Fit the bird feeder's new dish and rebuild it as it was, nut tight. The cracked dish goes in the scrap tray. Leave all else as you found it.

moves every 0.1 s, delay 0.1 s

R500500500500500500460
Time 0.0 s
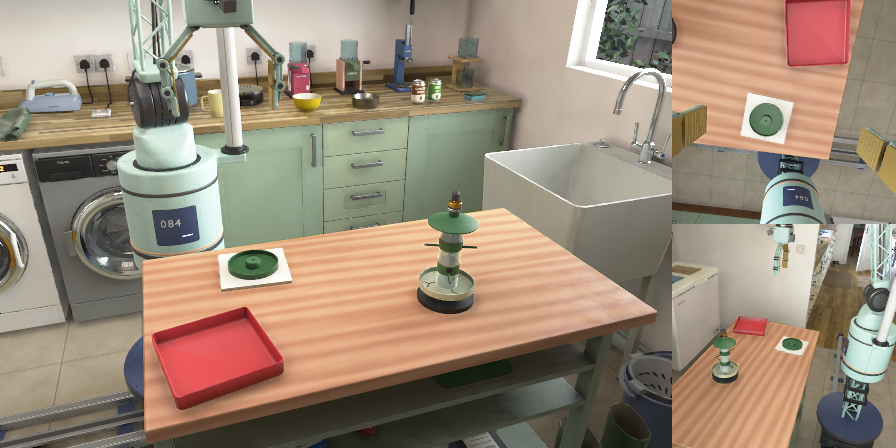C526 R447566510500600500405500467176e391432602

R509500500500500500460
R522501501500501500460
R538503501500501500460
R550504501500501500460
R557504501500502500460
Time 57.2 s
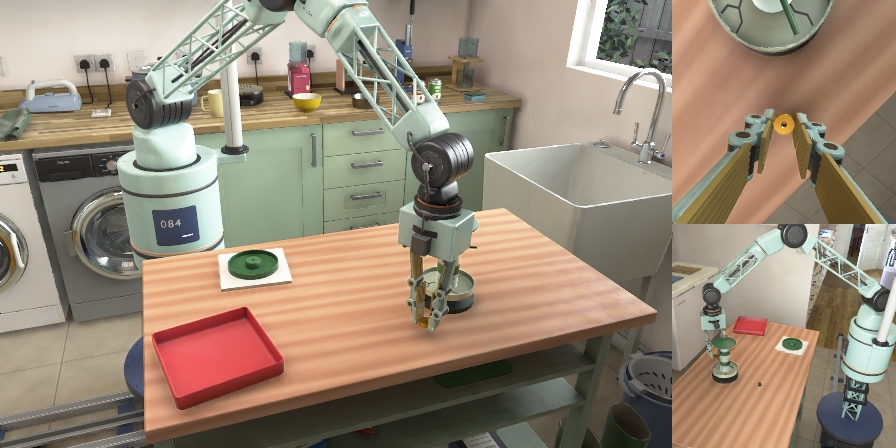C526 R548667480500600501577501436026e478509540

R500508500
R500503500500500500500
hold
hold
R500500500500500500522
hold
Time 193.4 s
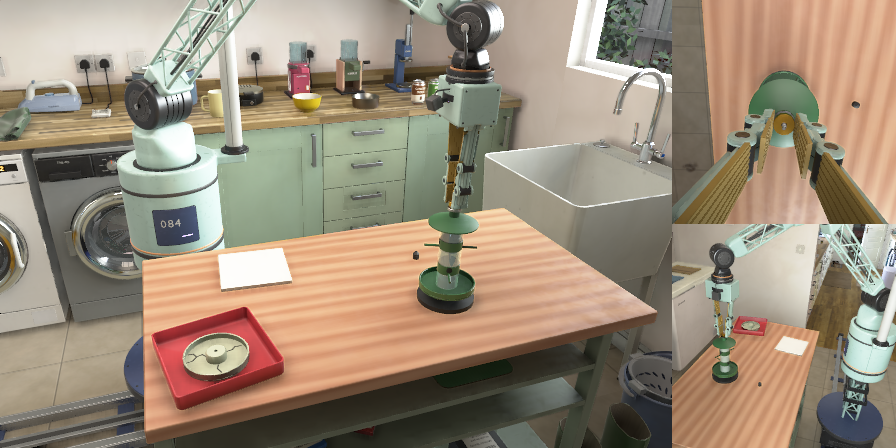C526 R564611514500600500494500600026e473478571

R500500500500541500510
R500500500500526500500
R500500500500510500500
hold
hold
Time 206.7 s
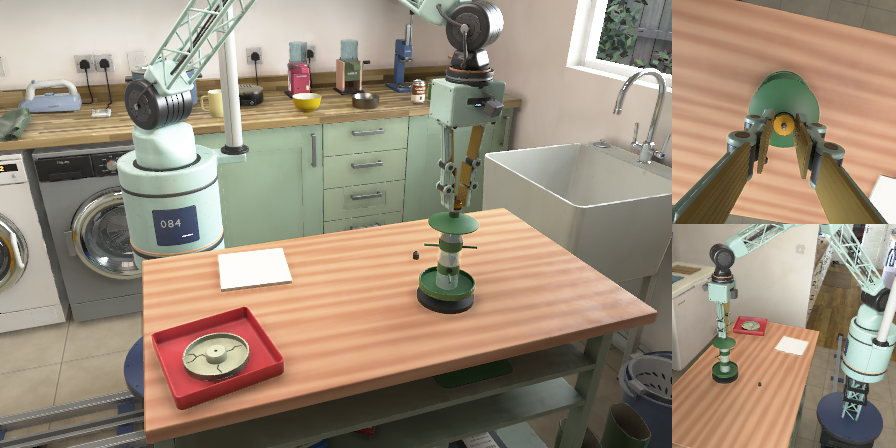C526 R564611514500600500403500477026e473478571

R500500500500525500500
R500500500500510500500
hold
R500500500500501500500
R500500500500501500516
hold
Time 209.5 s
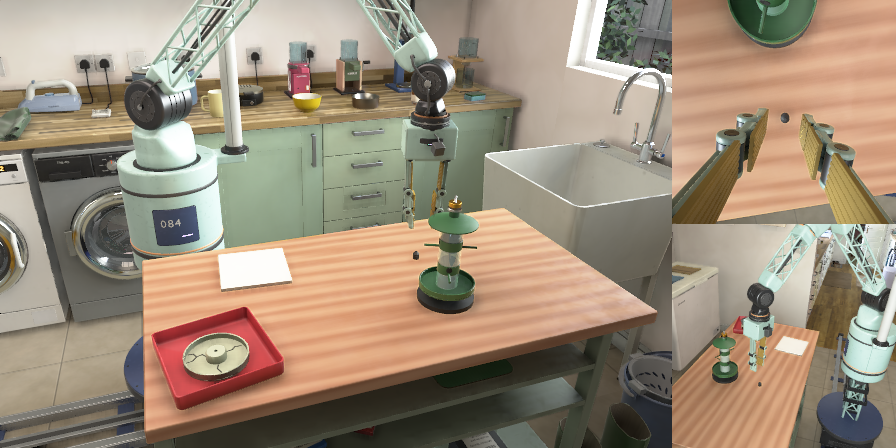C526 R554649557500600499400500499043e480477588

R498542509
R499531504
R499516501
hold
hold
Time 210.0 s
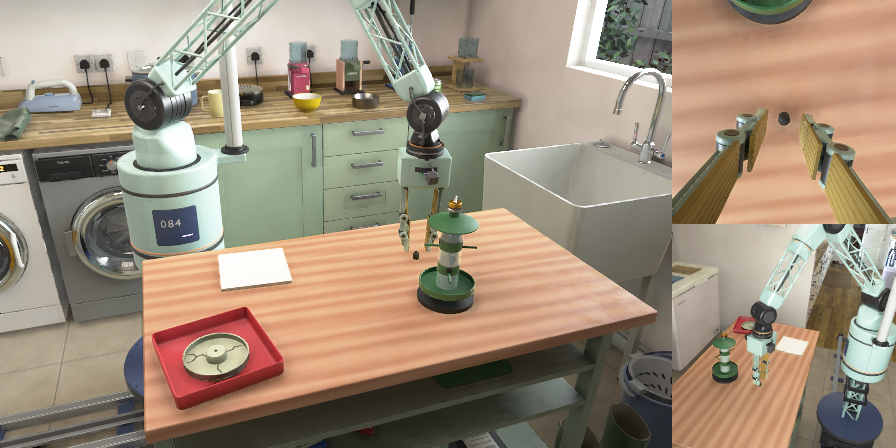C526 R553663560500600500400500499043e487484587

hold
R500508500
R500515500500501500500
R500518500
R500514500
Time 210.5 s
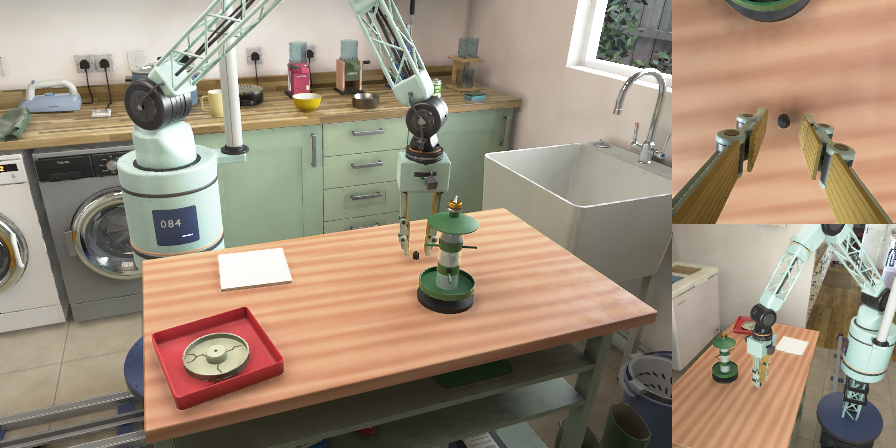C526 R553667560500600500400500500043e489487586

R500507500
R500503500
hold
hold
R500500500500500500460
R500500500500500500460
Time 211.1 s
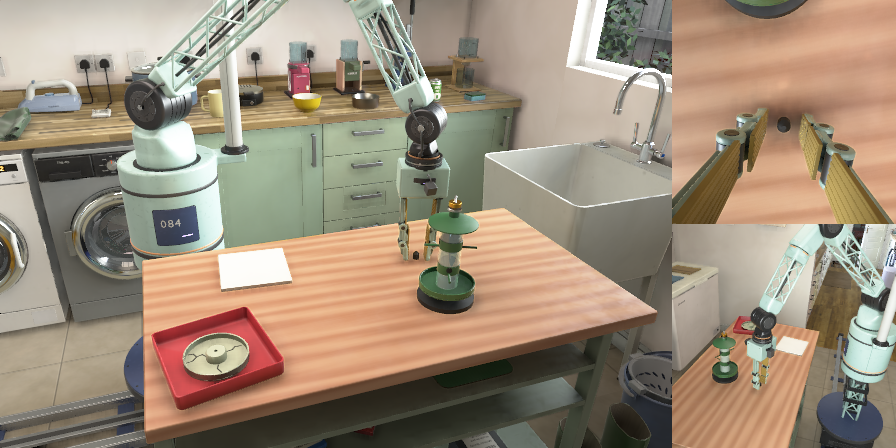C526 R553669560500600500400500500043e490488585

R500500500500500500460
hold
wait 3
R500500500500500500465
hold
hold
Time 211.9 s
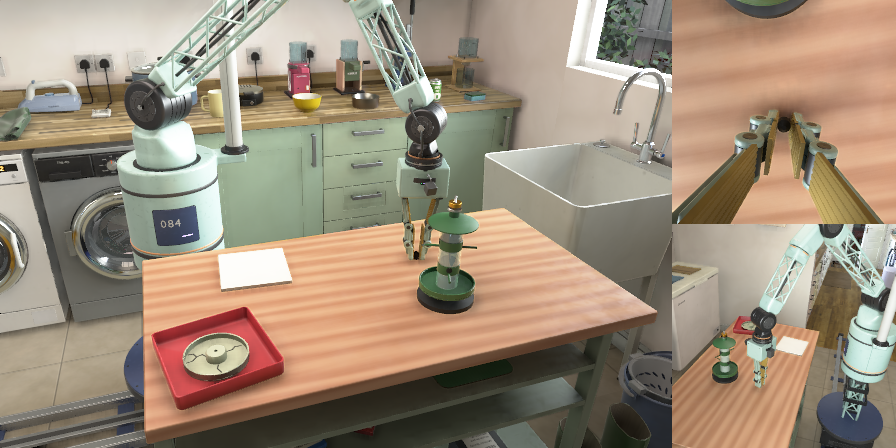C526 R553669560500600500400500500015e490488585

hold
hold
R500487500
R500473499
R500457497
R502451494
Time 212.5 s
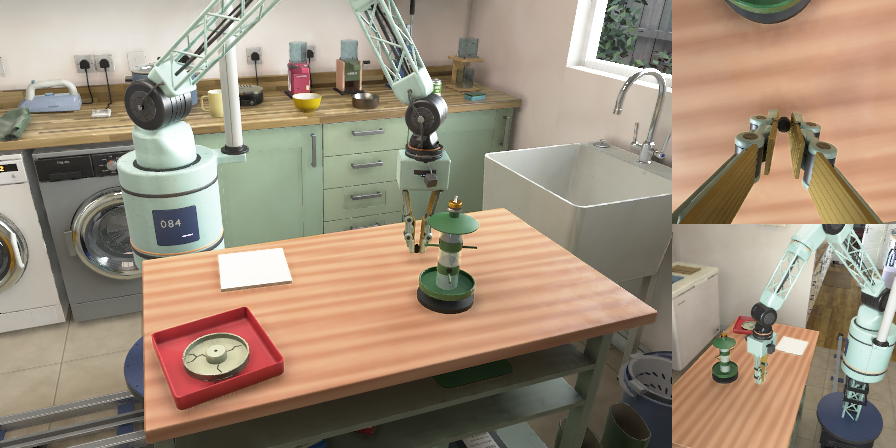C526 R553660559501600499400501500015e485482587

R503447489
R504447485
R505450480
R506451476
R507454471
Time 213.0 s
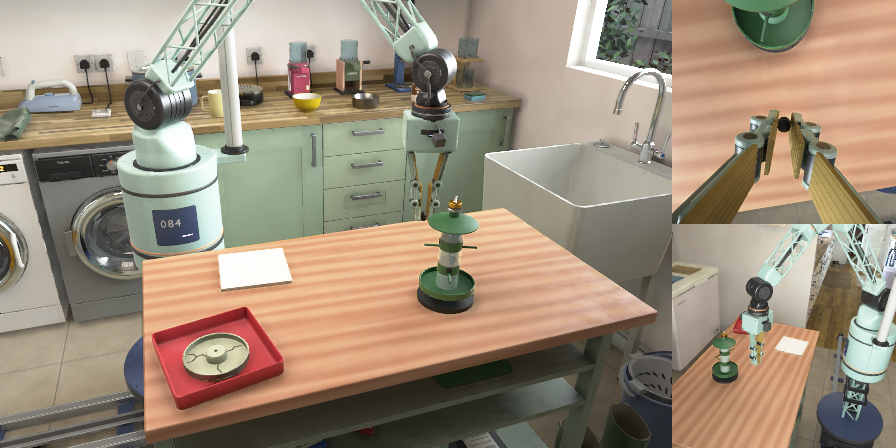C526 R555633551500600500400500500015e473471588

R507456468
R509459465
R509460463
R510462461
R510465459
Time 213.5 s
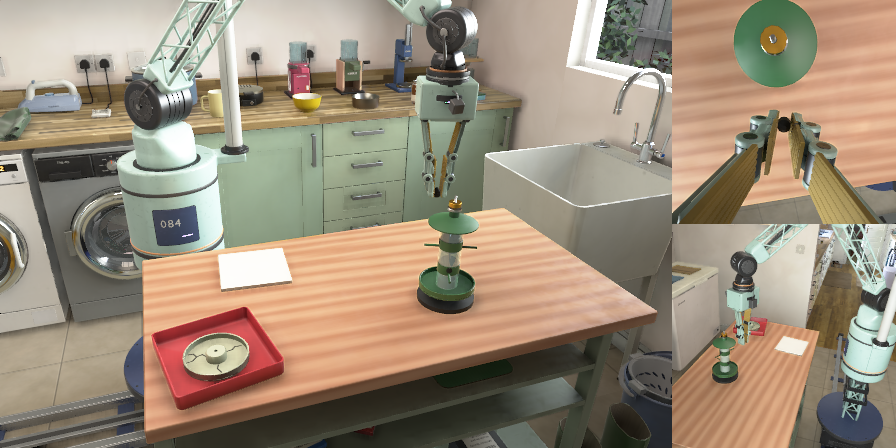C526 R559611533500600500400500500015e468469582

R510468458
R510473458
R509484465
R507498474
R504509486
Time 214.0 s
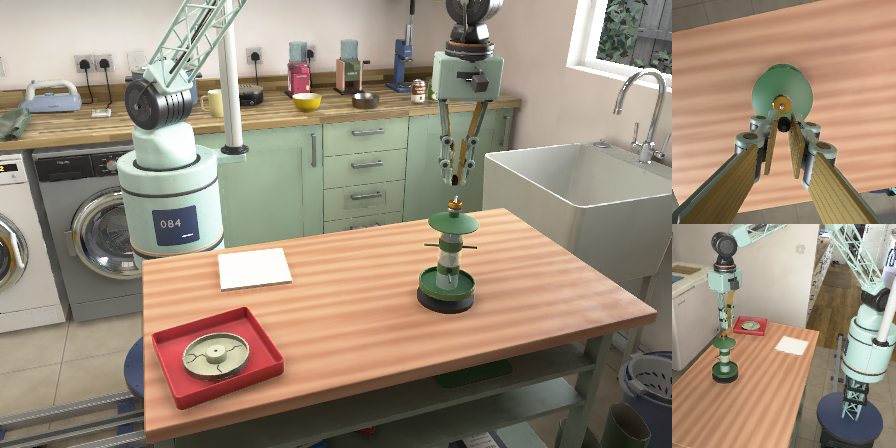C526 R564600515499600501400499500015e470475573

R502513494
R501509499
hold
hold
hold
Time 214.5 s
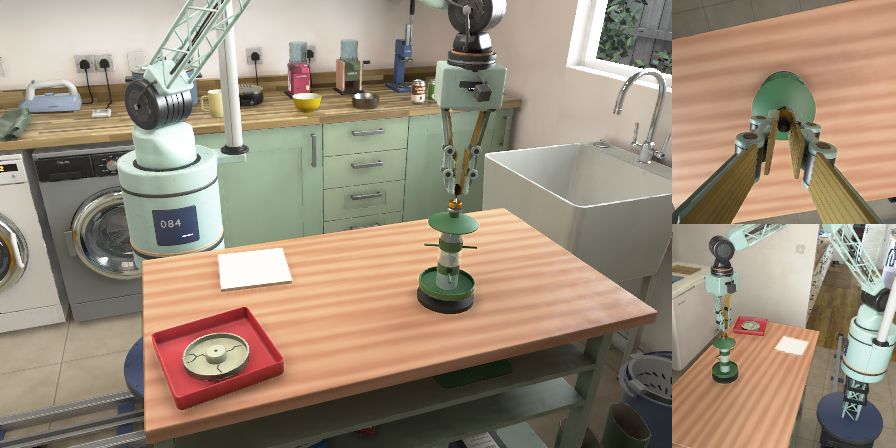C526 R564603514500600500400500500015e471476572

R500502500
R500503501
R500504501
R500504500
R500505500
R500506500
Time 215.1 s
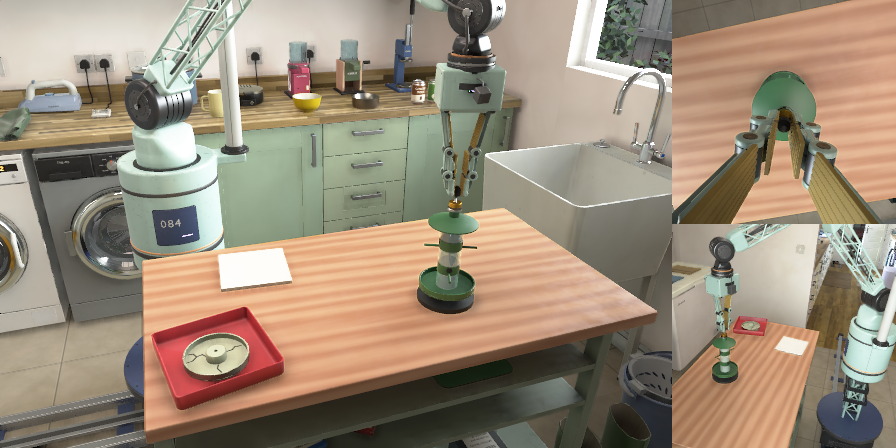C526 R565605514500600500400500500015e471477572

hold
hold
hold
R500504500
R500508500
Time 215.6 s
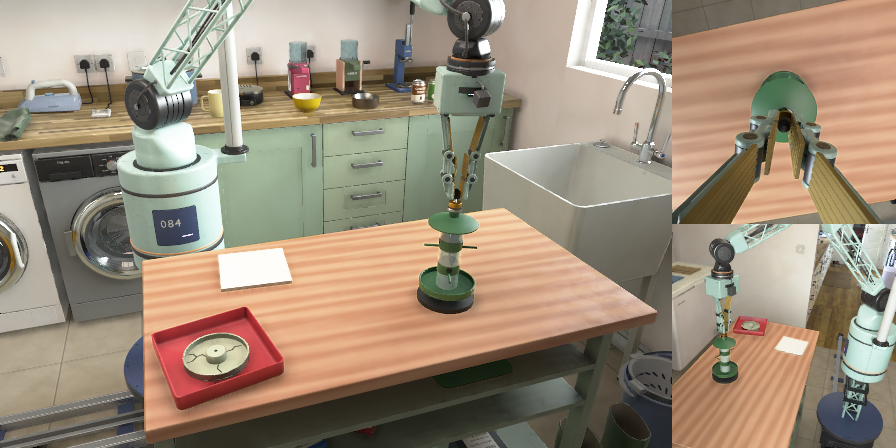C526 R564607514500600500400500500015e472477571

R500511500
R500512500
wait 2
R500509500
R500506500
R500502500
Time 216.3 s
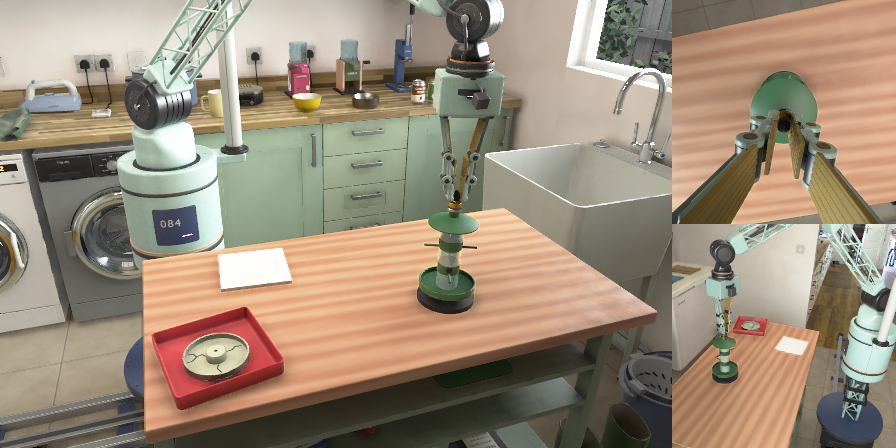C526 R564607514500600500400500500015e472477571

R500499500
hold
R500498500
hold
hold
R500498500500500500521
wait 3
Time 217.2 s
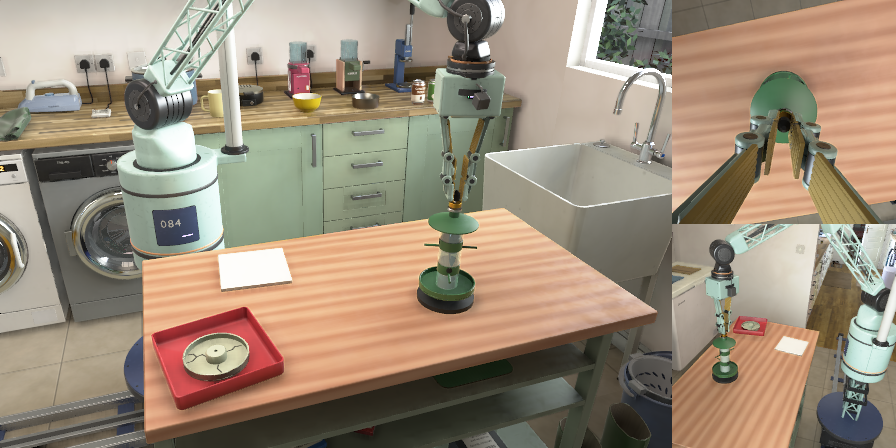C526 R564607514500600500400500500024e472477571

hold
hold
R500495500
R500485500
R500471500
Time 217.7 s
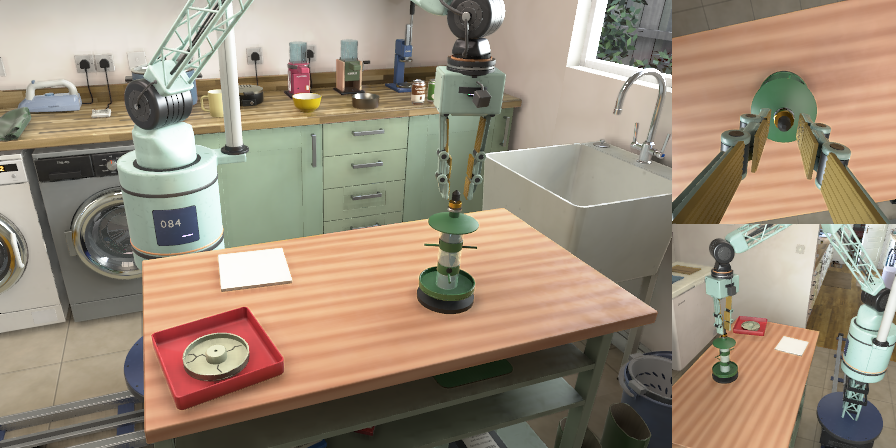C526 R565604514500600500400500500036e471476572

R500459500
R500453500500500500534
R499453500
R500459500
R500467500
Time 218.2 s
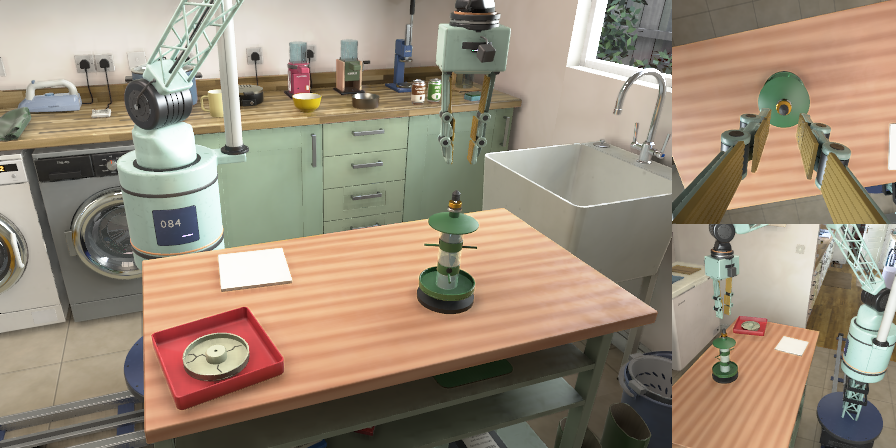C526 R564582514501600499400501500045e466471575

R501481500
R500493500
R500500500
R500501500
hold
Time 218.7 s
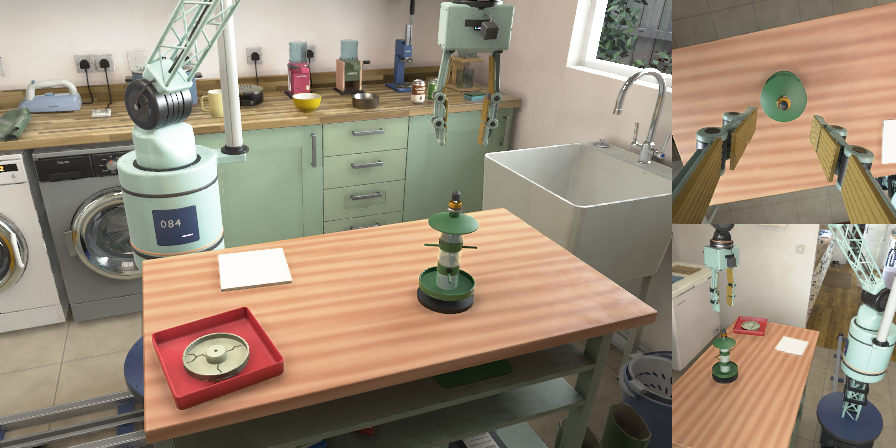C526 R564577514500600500400500500070e466470575

hold
hold
hold
hold
hold
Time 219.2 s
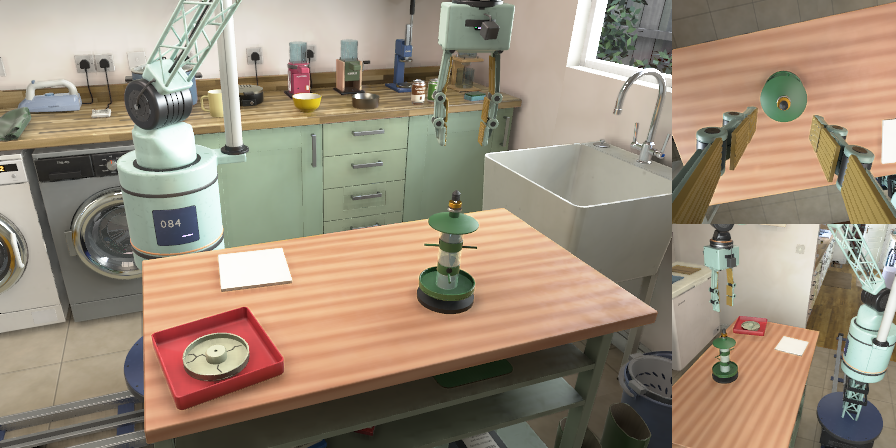C526 R564577514500600500400500500070e466470575

hold
hold
hold
hold
hold
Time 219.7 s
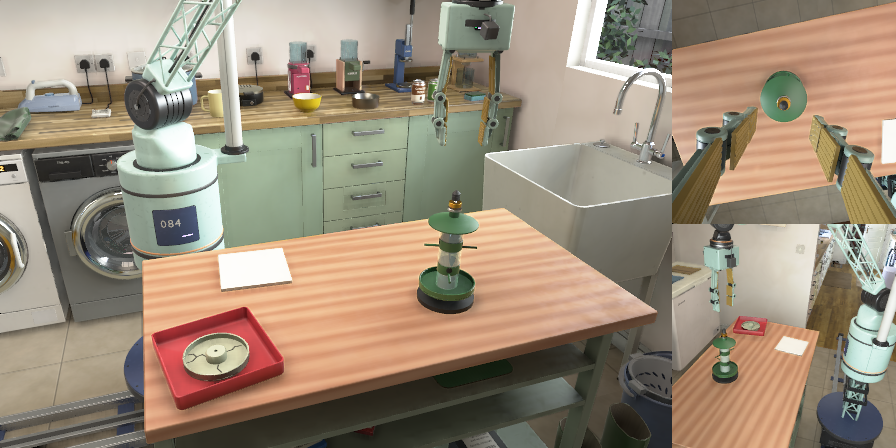C526 R564577514500600500400500500070e466470575

done
